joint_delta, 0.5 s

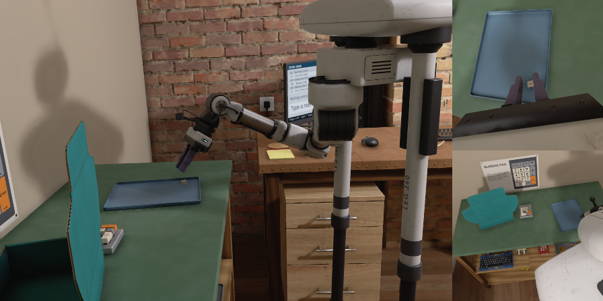R joints 117 64 -73 124 -102 82 -2, 577 -332 63, 59 4 -81, 6 -100 -1, 22. Torso joints 603. Base. Camera 832 965 475, -29 -92 -27, -95 31 -5

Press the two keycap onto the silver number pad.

R501443502503453533489500 T499 B500500500
